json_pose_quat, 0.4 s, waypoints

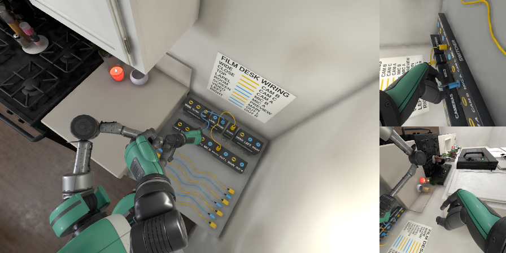R 406 134 583, 70 24 -67, -32 95 1, 10, tips 15 29 125, 15 65 125, 6 44 74, -10 40 66, -21 39 60. L 653 203 79, 60 44 -66, -59 81 -1, 7, tips 15 -31 124, 16 -63 125, 7 -44 71, -10 -41 64, -22 -39 58. Base. Camera 355 17 1028, 29 22 -93, 77 -63 8
{"right": {"position": [0.406, 0.134, 0.583], "rotation": [0.401, -0.148, 0.902, 0.070], "gripper": 0.010, "thumb": [0.015, 0.029, 0.125], "index": [0.015, 0.065, 0.125], "middle": [0.006, 0.044, 0.074], "ring": [-0.010, 0.040, 0.066], "little": [-0.021, 0.039, 0.060]}, "left": {"position": [0.653, 0.203, 0.079], "rotation": [0.390, -0.286, 0.866, 0.125], "gripper": 0.007, "thumb": [0.015, -0.031, 0.124], "index": [0.016, -0.063, 0.125], "middle": [0.007, -0.044, 0.071], "ring": [-0.010, -0.041, 0.064], "little": [-0.022, -0.039, 0.058]}, "base": [0.000, 0.000, 0.000]}

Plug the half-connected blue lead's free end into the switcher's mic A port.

{"right": {"index": [0.014, 0.064, 0.125], "middle": [0.006, 0.044, 0.073]}, "left": {"position": [0.652, 0.205, 0.078], "gripper": 0.004, "thumb": [0.015, -0.034, 0.124], "index": [0.016, -0.061, 0.125], "middle": [0.006, -0.044, 0.074], "ring": [-0.010, -0.040, 0.066], "little": [-0.021, -0.039, 0.059]}}
